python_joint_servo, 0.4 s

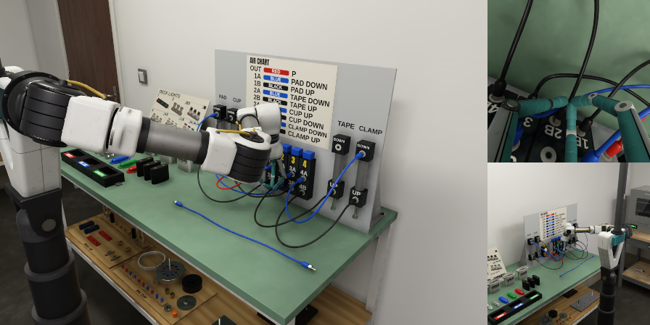R joints 68 38 -76 87 66 -76 -41, 704 -201 84, 24 9 -97, 0 100 9, 1, tips 0 -7 199, 7 5 198, 0 5 198. Torso joints 494. Base. Camera -223 -933 668, 67 63 -38, 69 -72 1
arm.servo_j([1.193, 0.665, -1.326, 1.519, 1.156, -1.332, -0.724])
arm.gripper.move(0.001)
arm.move_thumb(0.000, -0.007, 0.199)
arm.move_index(0.007, 0.005, 0.198)
arm.move_middle(0.000, 0.005, 0.198)
torso.move(0.494)
base.move(0.000, 0.000, 0.000)

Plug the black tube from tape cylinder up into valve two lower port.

arm.servo_j([1.217, 0.614, -1.326, 1.417, 1.175, -1.328, -0.798])
arm.gripper.move(0.072)
arm.move_thumb(0.000, 0.034, 0.177)
arm.move_index(-0.039, -0.022, 0.167)
arm.move_middle(0.043, -0.025, 0.166)
